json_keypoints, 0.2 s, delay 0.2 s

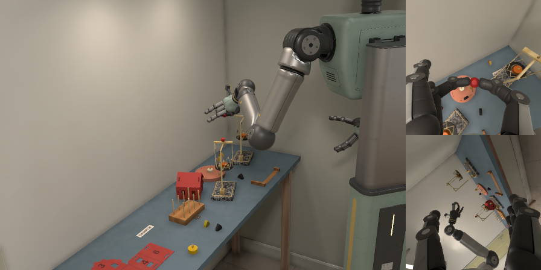R 314 -64 222, 56 75 -34, -61 10 -79, 126, tips 0 -75 145, 23 74 147, 0 74 147, -23 74 147. L 564 387 291, 65 28 -70, 24 -96 -16, 12, tips 0 18 129, 23 -83 143, 0 -12 131, -23 -84 142. Base. Camera -1167 870 871, 91 -20 -35, -23 -97 -5
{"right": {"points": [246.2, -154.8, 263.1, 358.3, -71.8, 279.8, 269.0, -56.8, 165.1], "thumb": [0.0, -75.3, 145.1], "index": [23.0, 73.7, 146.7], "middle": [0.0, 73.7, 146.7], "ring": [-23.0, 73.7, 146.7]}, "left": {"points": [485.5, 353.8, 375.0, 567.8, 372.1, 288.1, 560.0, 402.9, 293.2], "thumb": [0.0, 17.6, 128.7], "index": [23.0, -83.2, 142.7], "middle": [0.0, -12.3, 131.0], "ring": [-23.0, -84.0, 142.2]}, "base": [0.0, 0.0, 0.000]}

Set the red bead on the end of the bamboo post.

{"right": {"points": [246.4, -154.9, 263.0, 358.4, -71.9, 279.7, 269.2, -57.0, 165.0], "ring": [-23.0, 73.6, 146.8]}, "left": {"points": [538.4, 294.5, 395.7, 619.1, 297.2, 306.3, 619.6, 317.0, 309.6], "thumb": [0.0, 14.4, 127.4], "index": [23.0, -82.5, 142.3], "middle": [0.0, -7.3, 127.9], "ring": [-23.0, -83.0, 142.3]}, "base": [0.0, 0.3, 0.000]}
